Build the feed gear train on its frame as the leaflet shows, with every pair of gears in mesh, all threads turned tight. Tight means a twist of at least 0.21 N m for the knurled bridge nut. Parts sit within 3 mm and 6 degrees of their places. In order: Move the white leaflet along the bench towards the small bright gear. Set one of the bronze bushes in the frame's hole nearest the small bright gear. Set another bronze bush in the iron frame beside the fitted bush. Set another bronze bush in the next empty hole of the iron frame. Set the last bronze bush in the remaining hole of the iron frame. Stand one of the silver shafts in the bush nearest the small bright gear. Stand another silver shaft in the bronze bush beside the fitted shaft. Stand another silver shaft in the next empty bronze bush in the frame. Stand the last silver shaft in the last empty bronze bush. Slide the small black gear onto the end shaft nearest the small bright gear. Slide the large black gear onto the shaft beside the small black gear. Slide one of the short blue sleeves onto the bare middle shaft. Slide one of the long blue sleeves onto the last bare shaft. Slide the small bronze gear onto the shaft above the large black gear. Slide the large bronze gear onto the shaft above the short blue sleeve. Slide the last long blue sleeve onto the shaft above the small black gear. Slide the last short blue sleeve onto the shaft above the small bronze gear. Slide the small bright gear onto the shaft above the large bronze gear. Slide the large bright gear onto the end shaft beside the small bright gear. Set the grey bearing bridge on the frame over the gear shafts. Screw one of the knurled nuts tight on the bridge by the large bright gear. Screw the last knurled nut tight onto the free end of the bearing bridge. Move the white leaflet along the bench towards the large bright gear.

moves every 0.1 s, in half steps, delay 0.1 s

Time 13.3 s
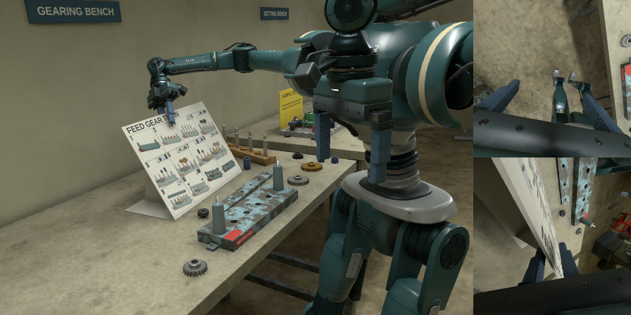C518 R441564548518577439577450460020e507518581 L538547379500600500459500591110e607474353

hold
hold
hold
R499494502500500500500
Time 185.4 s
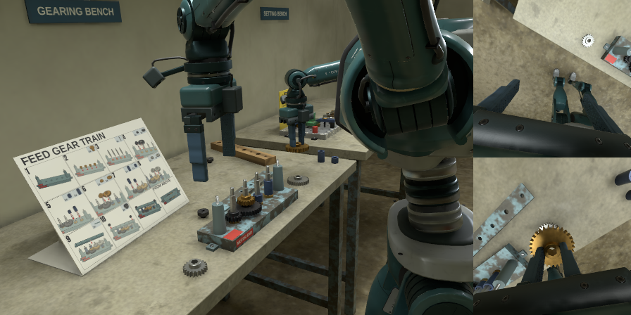C518 R540587551501600501581499559027e616523559 L490547390500600500531500595110e523474325

R445464411499486502500
R445464411500488500500
R443464410500488500500e412474510
R443464410500488500500e407468506
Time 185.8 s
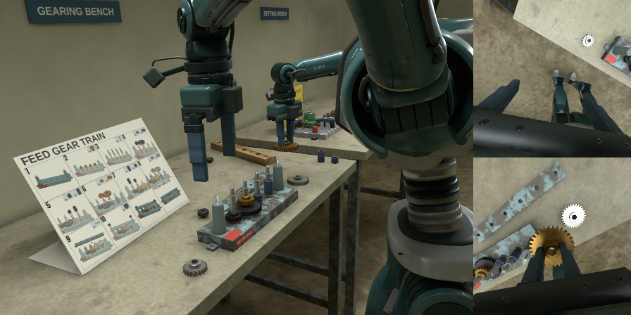C518 R530581534500600501576499565027e600519562 L490547390500600500531500595110e523474325

R445464411499488502500e408472499
R445464411499486502500e404474492
R445464411500486500500e399470483
R445466411500486500500e396470473
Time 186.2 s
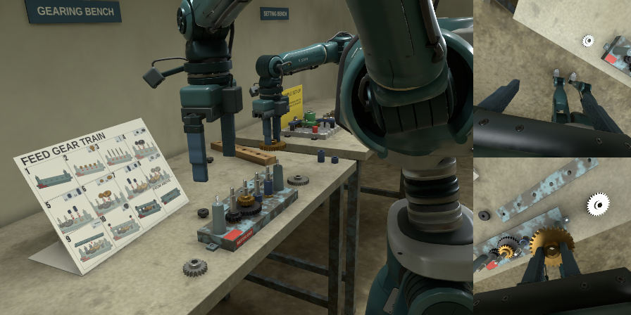C518 R518574514500600501569500572027e578513560 L490547390500600500531500595110e523474325

R444480413498488499500e402476469
R450498420497488501500e411486464
R468532446499492502500e436506472
R487558478e468522487
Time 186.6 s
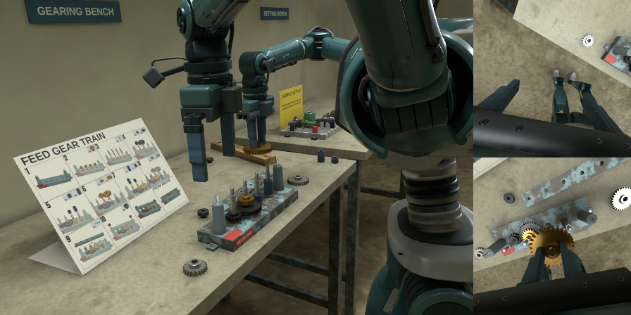C518 R509574498500600500563500578027e560510553 L490547390500600500531500595110e523474325

R497558497e488526497
R499540502e497516501
R499518502500500500500
R500504500
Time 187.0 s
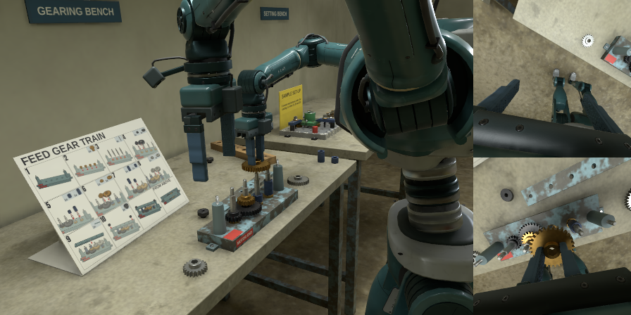C518 R508584497500600500563500578027e558514552 L490547390500600500531500595110e523474325

hold
hold
R502504501
R502510501
R502522501500498500500
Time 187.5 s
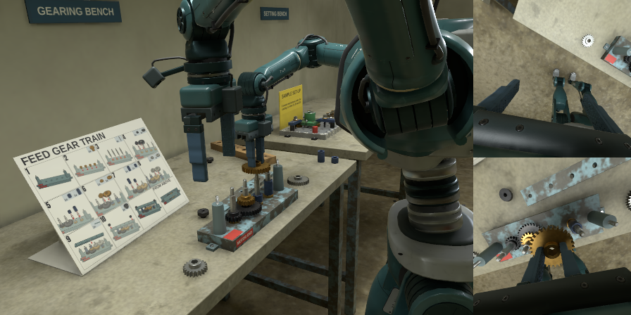C518 R508585497500600500563500578027e558515552 L490547390500600500531500595110e523474325

R502528501
R500526500
R500520500
R500514500
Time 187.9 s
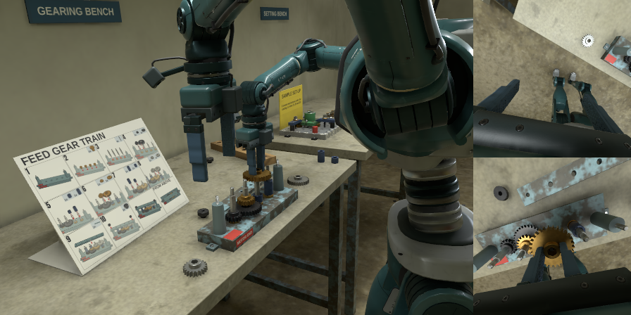C518 R508591497500600500562500578027e557518552 L490547390500600500531500595110e523474325

R500510500
hold
hold
hold
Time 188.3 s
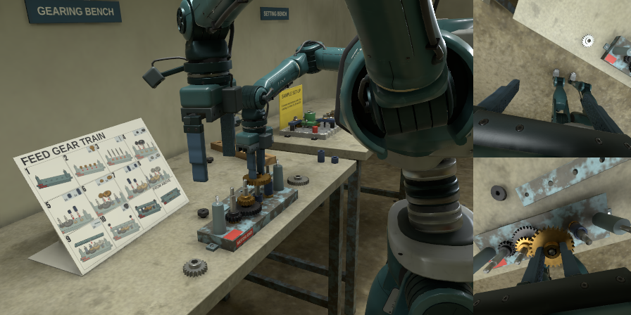C518 R508593497500600500562500578027e557519552 L490547390500600500531500595110e523474325

R501508498500504500500
R501522498500506500500
R500528500500506500500
R500526500500504500500
R500520500
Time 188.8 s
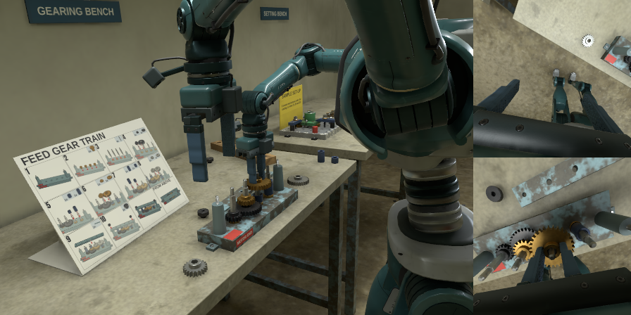C518 R508598497500600500565500576027e556521552 L490547390500600500531500595110e523474325

R500514500
hold
hold
hold
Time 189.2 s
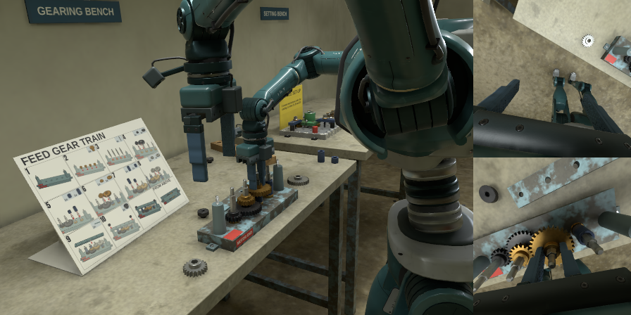C518 R508601497500600500565500576027e556523552 L490547390500600500531500595110e523474325

hold
R500506500
R500512500
R502510501
R503506499500502500513
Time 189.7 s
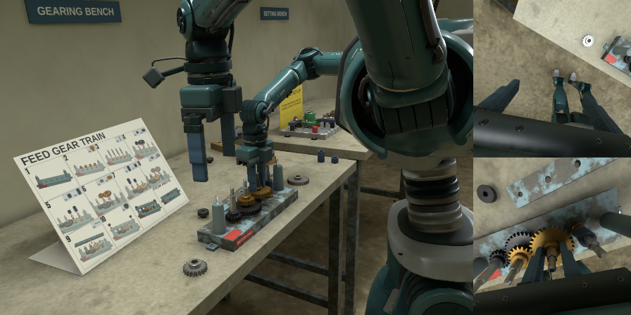C518 R508603497500600500565500576027e555524551 L490547390500600500531500595110e523474325

hold
hold
R500500500
R500498500
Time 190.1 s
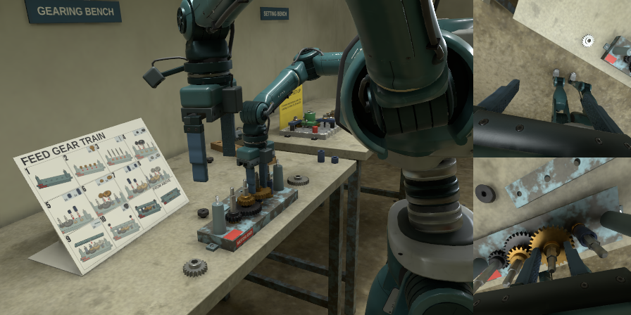C518 R508603497500600500566500575040e555524551 L490547390500600500531500595110e523474325

R500482500
R500460500
R500434500
R500416504e515456506
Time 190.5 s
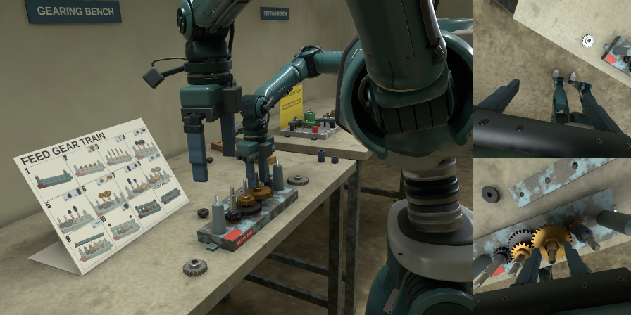C518 R508595497500600500566500575040e557520552 L490547390500600500531500595110e523474325

R511414520500502500500
R527426541500506500503
R541460564500510500500
R551494581501512498500
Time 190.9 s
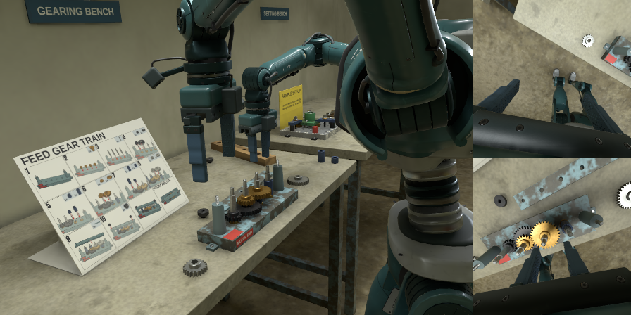C518 R515580508499600500570500572043e568514557 L490547390500600500531500595110e523475325

R557512590501514498500
R559514590500514500500
R557514590500514500500
R557512588501514498500
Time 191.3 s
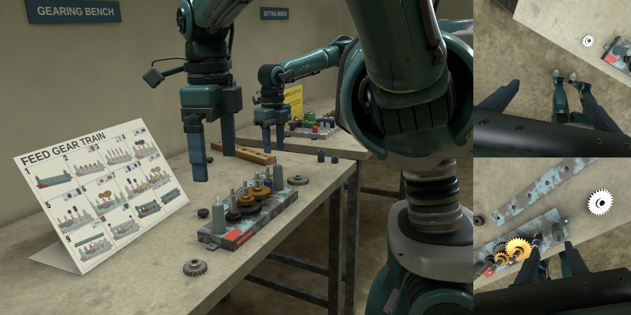C518 R525583525499600500576501565043e591518562 L490547390500600500531500595110e523475325

R557512590501516498500
R557514590500516500500
R557514590502514501500
R555512589503514499500
